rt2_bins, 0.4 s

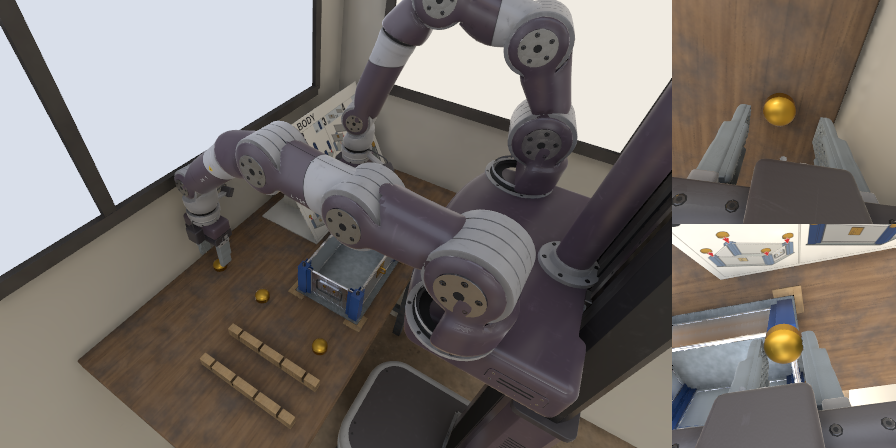R 398 -128 139, 0 0 -100, 2 -100 0, 33. L 607 157 51, 0 1 -100, 100 0 0, 58. Base. Camera 66 523 756, 35 -62 -70, -84 -54 5

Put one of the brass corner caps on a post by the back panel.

0 123 126 110 128 128 128 255 128 128 128 128 128 128 97 128 128 128
